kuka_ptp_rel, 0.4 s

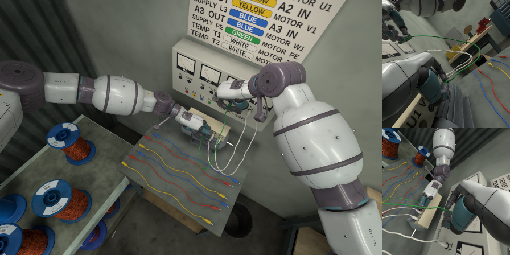R joints 101 36 -69 89 92 -71 -43, 793 -62 347, 26 -8 -96, 4 100 -7, 0, tips 24 44 134, 27 70 136, 9 54 83. L joints 101 38 -109 84 5 30 59, 763 -15 139, 21 -56 -80, -2 82 -58, 0, tips 25 -45 133, 28 -70 135, 9 -56 79. Torso joints 504. Base. Camera 336 -116 879, 49 20 -85, 49 -87 8

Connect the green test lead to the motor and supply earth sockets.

R: PTP_REL {A1 -0.01, A2 0.06, A3 0.02, A4 0.07, A5 0.01, A6 0.01, A7 0.02}
L: PTP_REL {A1 0.05, A2 -0.34, A3 -0.06, A4 -0.70, A5 -0.04, A6 0.50, A7 0.21}
